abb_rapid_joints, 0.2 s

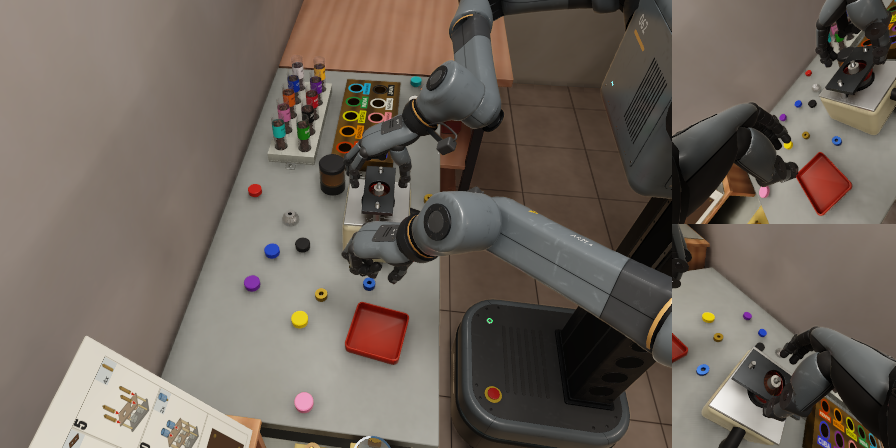R joints 65 36 -77 118 32 -88 93, 509 48 983, 1 0 -100, 100 4 1, 72, tips 17 3 124, 28 91 125, 6 91 125, -13 40 67. L joints 17 97 -36 137 54 -41 45, 488 259 991, -1 -1 -100, -94 34 0, 31, tips 17 -24 124, 26 -70 125, 6 -71 124, -13 -40 66. Torso joints 704. Base. Camera 472 717 1642, 12 -64 -76, -99 -16 -2
T_ROB_R: MoveAbsJ [64.6,36.4,-77.1,117.7,31.8,-88.4,92.6], vmax, fine, tool0;
T_ROB_R: g_MoveTo 71.8;
T_ROB_R: Set_thumb [17.1,2.7,123.9];
T_ROB_R: Set_index [27.6,90.7,124.8];
T_ROB_R: Set_middle [5.6,91.3,124.6];
T_ROB_R: Set_ring [-13.1,39.9,66.9];
T_ROB_L: MoveAbsJ [17.0,96.9,-36.0,136.5,54.5,-41.0,45.2], vmax, fine, tool0;
T_ROB_L: g_MoveTo 30.5;
T_ROB_L: Set_thumb [16.9,-23.5,123.7];
T_ROB_L: Set_index [25.7,-70.5,125.0];
T_ROB_L: Set_middle [5.6,-70.6,124.3];
T_ROB_L: Set_ring [-13.1,-40.5,66.3];
Set_torso [703.6];
Set_base [0.0,0.0,0.0];

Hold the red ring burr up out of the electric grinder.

T_ROB_R: MoveAbsJ [63.6,35.9,-79.7,116.1,29.5,-86.0,93.6], vmax, fine, tool0;
T_ROB_R: g_MoveTo 71.6;
T_ROB_R: Set_thumb [17.2,2.8,123.9];
T_ROB_R: Set_index [27.5,90.5,124.8];
T_ROB_R: Set_middle [5.6,91.5,124.6];
T_ROB_R: Set_ring [-13.2,39.8,66.9];
T_ROB_L: MoveAbsJ [16.8,97.0,-36.0,136.5,54.4,-40.9,45.2], vmax, fine, tool0;
T_ROB_L: g_MoveTo 30.4;
T_ROB_L: Set_thumb [17.2,-23.2,123.7];
T_ROB_L: Set_index [25.9,-70.4,125.0];
T_ROB_L: Set_middle [5.6,-71.4,124.3];
T_ROB_L: Set_ring [-13.3,-40.6,66.0];
